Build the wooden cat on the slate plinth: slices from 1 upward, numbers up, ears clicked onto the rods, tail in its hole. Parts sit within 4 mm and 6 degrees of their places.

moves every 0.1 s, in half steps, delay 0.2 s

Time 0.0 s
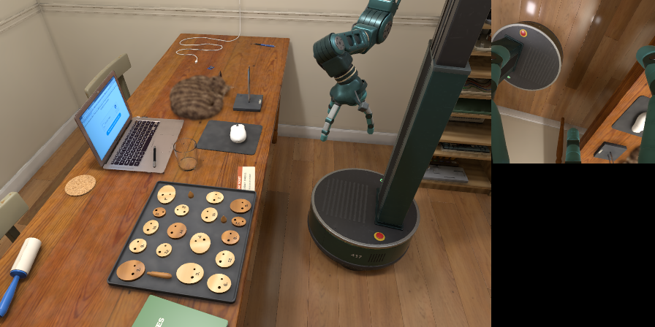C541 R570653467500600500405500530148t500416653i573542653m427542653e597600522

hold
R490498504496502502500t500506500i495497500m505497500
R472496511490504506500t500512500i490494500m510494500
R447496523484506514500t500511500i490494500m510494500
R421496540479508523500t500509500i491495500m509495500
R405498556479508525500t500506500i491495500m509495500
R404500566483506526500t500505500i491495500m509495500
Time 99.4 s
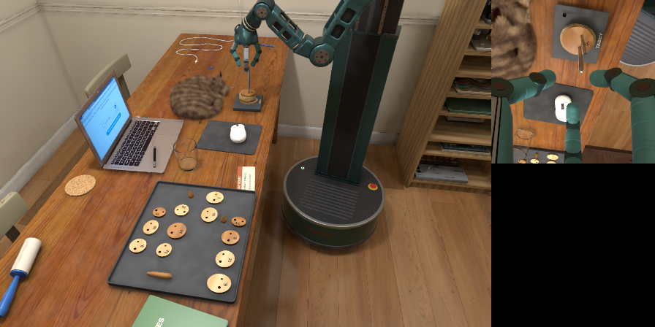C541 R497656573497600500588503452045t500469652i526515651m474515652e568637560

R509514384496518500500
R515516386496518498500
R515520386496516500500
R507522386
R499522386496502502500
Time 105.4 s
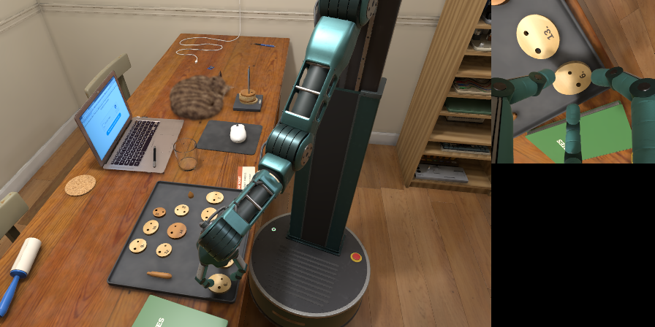C541 R482692367500600500527500404048t500468653i528516652m472516652e523623403

R498518494
R498524494500498500500
R498528494
R498524496
R500518498
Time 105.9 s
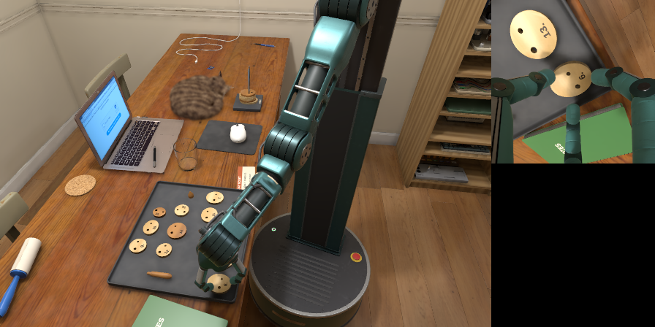C541 R481696366500600500527500404048t500468653i528516652m472516652e522621401

hold
R500504500
hold
hold
hold
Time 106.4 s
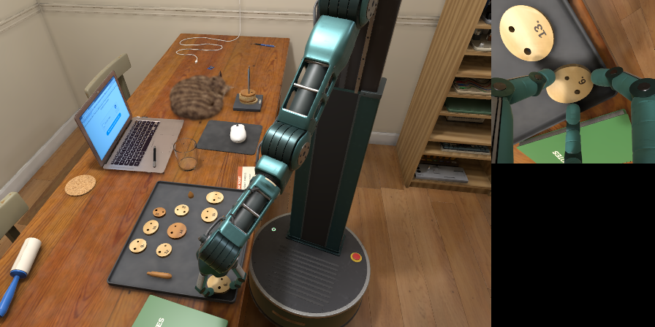C541 R481700365500600500528500404048t500468653i528516652m472516652e520618399

Rt500505500i496498500m504498500
hold
Rt500505500i496498500m504498500
Rt500506500i501500500m499501500
Rt500506500
Rt500506500
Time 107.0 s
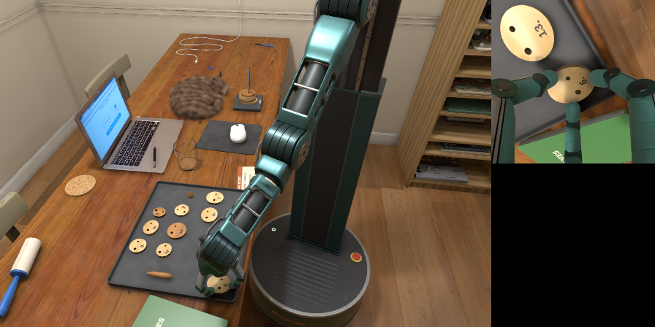C541 R481699365500600500528500404042t500472653i526515653m474515653e520618399

Rt500502499i497498499m503498499
Rt500504498i492495498m508496498
Rt500507496i488493496m512493496
R502504500t500508497i487493496m512493496
hold
Rt500508497
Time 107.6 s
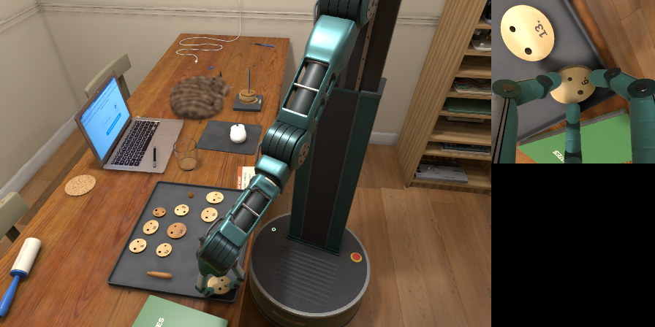C541 R481699365500600500528500404040t500476652i526515652m473515652e520618399

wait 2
R502500500
R502492500
R500472500
R496450504
R488430512498492502500
R478424519496480504500
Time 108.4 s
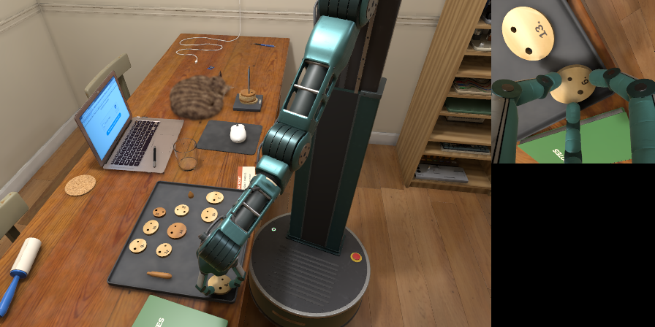C541 R481697365500600500528500404040t500476652i526515653m473515653e521620401

R472430519492464508500
R466446513490452512500
R460460511492446514500
R454466507492444518500
R448468505492444520500
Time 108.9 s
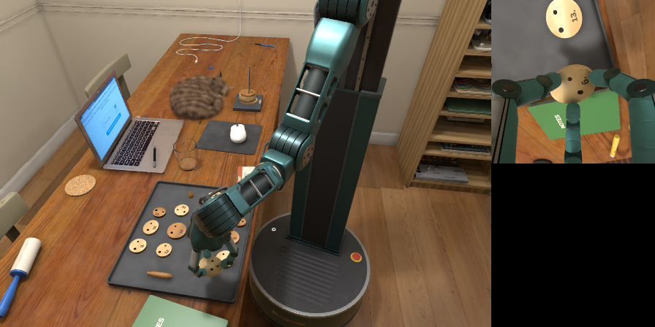C541 R475680368496600494548497413040t500476652i526515653m473515653e525628409

R442470505494446520500
R434470508497448522500
R428470512499448524500
R418468518501448526500
R409468526503450526500
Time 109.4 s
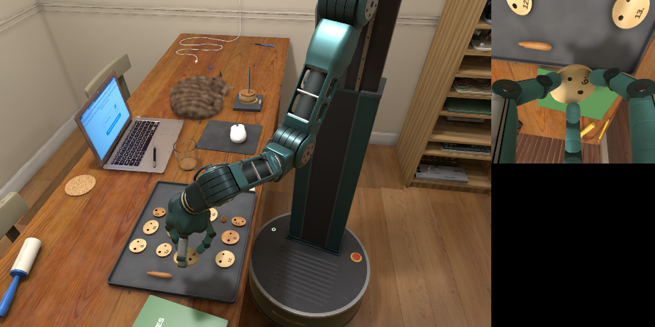C541 R461672370485598484584504445040t500476652i526515653m473515653e527633418

R405470540505458524500
R405470554507466522500
R414470570506480516500
R426472584506492512500
R442476595506504504500
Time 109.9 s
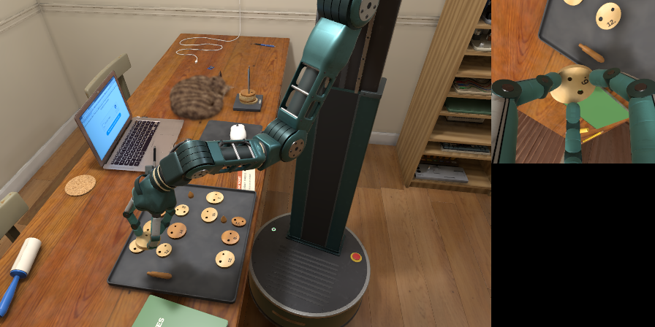C541 R438664378473594479596524483040t500476652i526515653m473515653e521633425

R458478603506514500500
R475478611504524494500
R491482614502532490500
R505482614500536488500
R517484614500540486500
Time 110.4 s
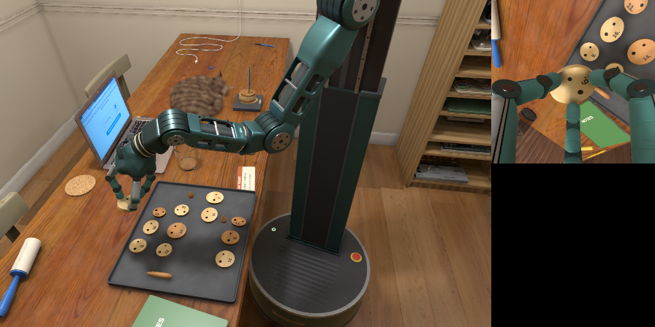C541 R425658403470594486594527479040t500476652i526515653m473515653e515632432

R527486611502542486500
R533488611502542484500
R539490609500542484500
R541490609500540486500
R541490609502536488500
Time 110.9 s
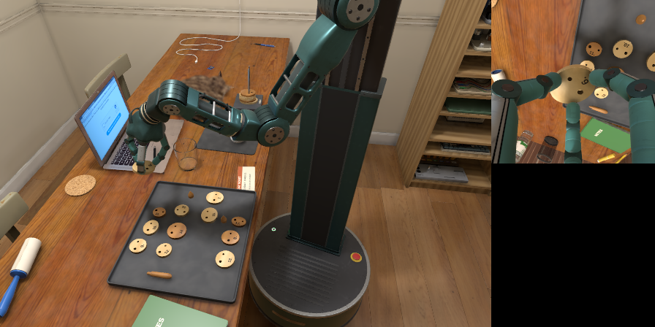C541 R429654432477597494584517448040t500476652i526515653m473515653e514633440

R541490609502532488500
R541492609502526490500
R537494611502520492500
R535494611504514494500
R533494611
